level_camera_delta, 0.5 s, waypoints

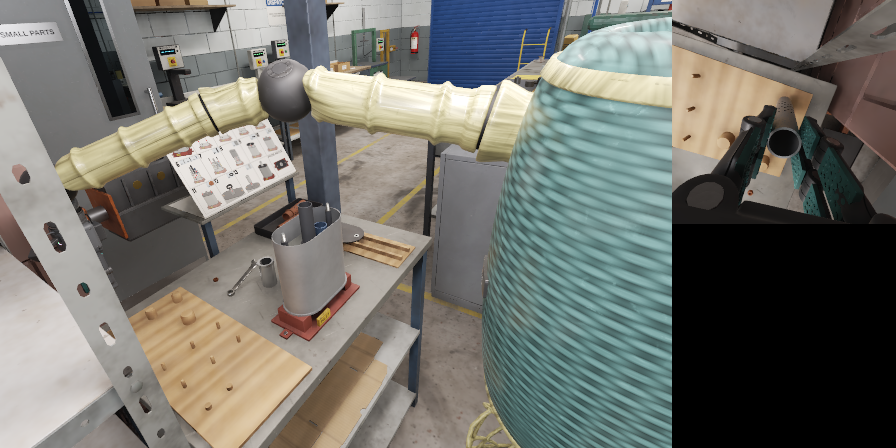R -555 460 618, 0 100 -1, -82 1 57, 29. Base. Camera 627, -4 49 87, 100 7 0

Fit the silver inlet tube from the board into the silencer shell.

R506437501500506500492 B500500500
